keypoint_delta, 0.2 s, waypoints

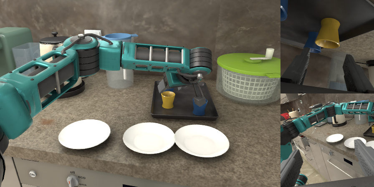R 163 146 127, -63 7 77, 77 4 63, 94. L 99 310 720, -24 64 73, -95 0 -32, 61. Camera 1318, -1 42 91, 100 1 0

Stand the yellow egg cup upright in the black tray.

R500500500 L492460479499500499499500500
